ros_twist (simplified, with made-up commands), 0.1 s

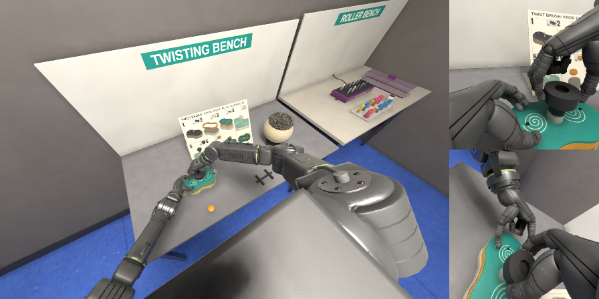R 501 -118 103, -2 -3 -100, 46 89 -3, 46, tips 12 9 105, 21 67 105, 5 67 105, -8 34 54, -18 33 49. L 501 -66 67, 9 -71 -70, -99 -3 -10, 41, tips 14 -13 104, 20 -67 105, 5 -67 105, -8 -34 56, -17 -33 50. Base. Head -31 52. Camera 113 -39 790, 53 -32 -79, -52 -85 0

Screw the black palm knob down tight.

right_twist: {linear: {x: 0.009, y: 0.001, z: 0.003}, angular: {x: -0.01, y: -0.05, z: -2.07}}
right_gripper: {position: 0.030}
right_thumb: {thumb_x: 0.000, thumb_y: 0.000, thumb_z: 0.000}
right_index: {index_x: 0.000, index_y: 0.000, index_z: 0.000}
right_middle: {middle_x: 0.000, middle_y: 0.000, middle_z: 0.000}
right_ring: {ring_x: 0.000, ring_y: 0.000, ring_z: 0.000}
right_little: {little_x: 0.000, little_y: 0.000, little_z: 0.000}
left_twist: {linear: {x: 0.000, y: 0.000, z: 0.000}, angular: {x: 0.00, y: 0.00, z: 0.00}}
left_gripper: {position: 0.046}
left_thumb: {thumb_x: 0.000, thumb_y: 0.000, thumb_z: 0.000}
left_index: {index_x: 0.000, index_y: 0.000, index_z: 0.000}
left_middle: {middle_x: 0.000, middle_y: 0.000, middle_z: 0.000}
left_ring: {ring_x: 0.000, ring_y: 0.000, ring_z: 0.000}
left_little: {little_x: 0.000, little_y: 0.000, little_z: 0.000}
cmd_vel: {linear: {x: 0.000, y: 0.000}, angular: {z: 0.00}}
head: {pan: 0.00, tilt: 0.00}
